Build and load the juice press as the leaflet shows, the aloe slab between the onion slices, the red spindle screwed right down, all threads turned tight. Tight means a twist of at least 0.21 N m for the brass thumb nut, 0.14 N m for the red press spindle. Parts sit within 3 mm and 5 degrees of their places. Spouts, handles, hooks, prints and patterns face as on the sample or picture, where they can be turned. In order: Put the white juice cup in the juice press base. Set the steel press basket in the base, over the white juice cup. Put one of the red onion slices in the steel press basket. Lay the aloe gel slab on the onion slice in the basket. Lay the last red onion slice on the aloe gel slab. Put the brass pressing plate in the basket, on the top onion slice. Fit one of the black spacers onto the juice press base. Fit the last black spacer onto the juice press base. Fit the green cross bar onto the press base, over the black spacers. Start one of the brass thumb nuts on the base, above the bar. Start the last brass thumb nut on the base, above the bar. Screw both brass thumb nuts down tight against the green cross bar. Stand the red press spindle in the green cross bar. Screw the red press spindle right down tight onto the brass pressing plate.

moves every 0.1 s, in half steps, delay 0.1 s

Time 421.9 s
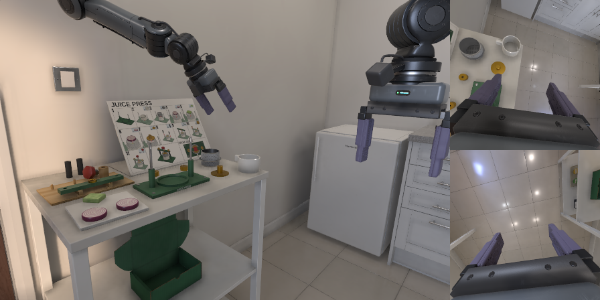C514 R568533359499600499432500574094e585428295 L495523469550583525563485424094e388439478

L441522431507556515500
L441518437506552513500e487472511
L445514442506548511500e489474510
L449510449505542509500e487476506
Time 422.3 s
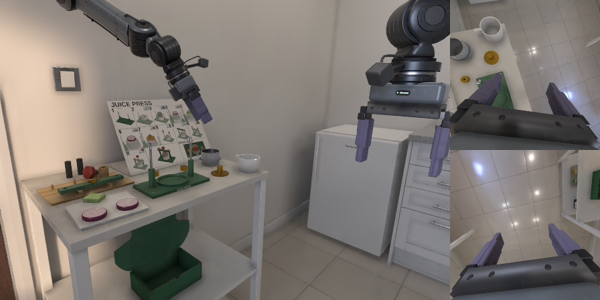C514 R568533359499600499432500574094e585429295 L482528454547588509526496403094e384433480

L453508453503536508500e491480503
L460506461501532504500e491482503
L466502467501528504500e491484503
L470502472501522504500e493486504
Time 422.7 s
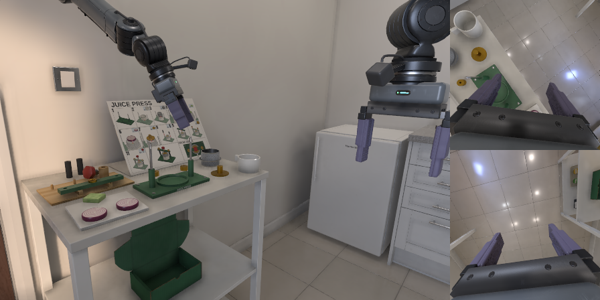C514 R568533359499600499432500574094e585429295 L472529444544590498497500400094e382429481

L477500476499516503500
L484500484500512500500
L489500493500508500500
L495502497
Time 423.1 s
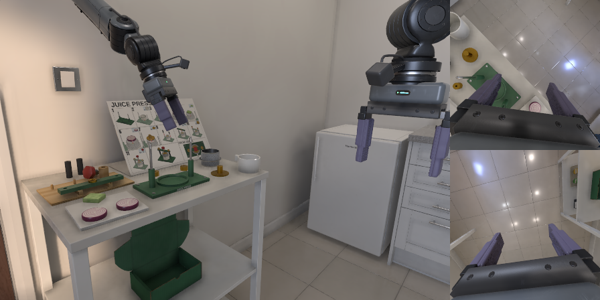C514 R568533359499600499432500574094e585429295 L466529439542590493483500401094e381427481

L500500500
hold
hold
hold
B501500502
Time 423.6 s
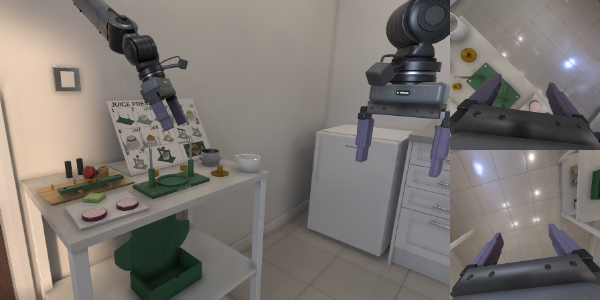C514 R568533359499600499432500574094e585429295 L466529438542590492482500402094e380426481

B502499507
B504498514
B505497521
B507496528
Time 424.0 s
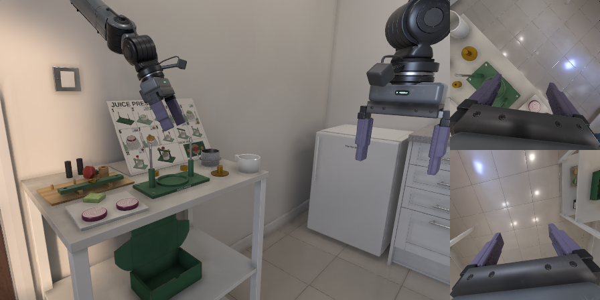C514 R569533362499600499430500572094e588429298 L465529439542590493485500401094e379426480

B509495534
B511494540
B513493546
B514493552
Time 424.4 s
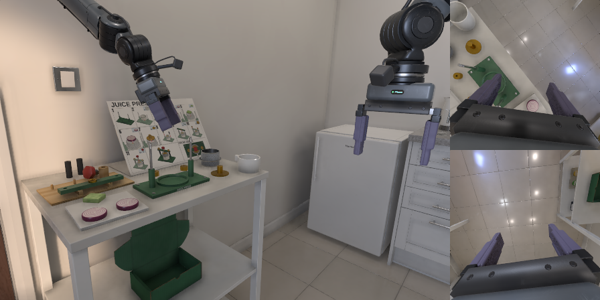C514 R574533374499600499423500563094e599429311 L462529439543590498496500400094e373426471

B515492557
B517492562
B518491566
B519491570
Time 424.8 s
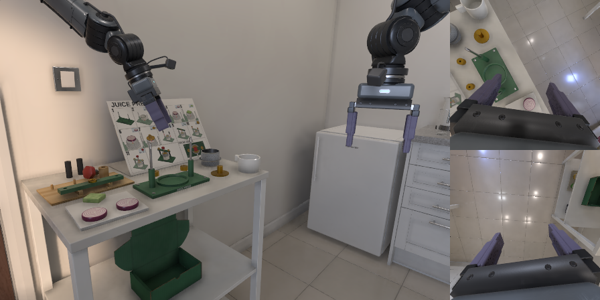C514 R580533396499600498413500549094e614429337 L458529439542590506514500401094e364426456

B520490574
B521490577
B521490579
B522490580
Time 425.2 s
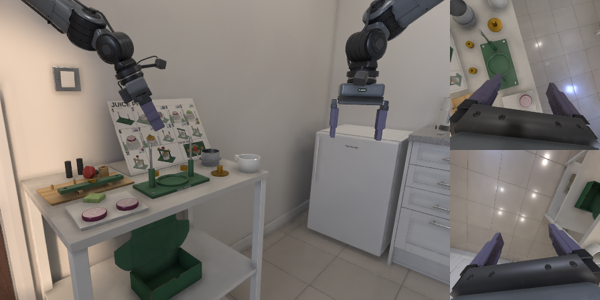C514 R581533424500600498404500527094e628429374 L452529439540590515536500407094e357426434

B522489582
B523489583
B523489584
R498500501 B523489584
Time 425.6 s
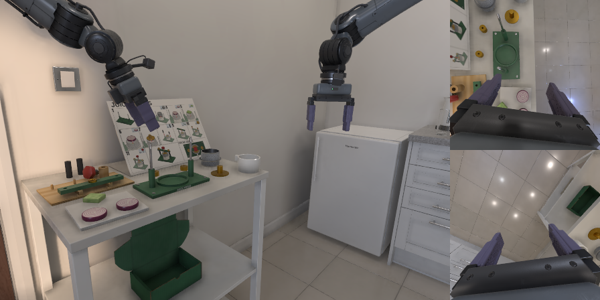C514 R574533454500600498400500502094e632429417 L446529436535590525558500419094e355426408

B522489583
B522490582
B522490579
B521490576
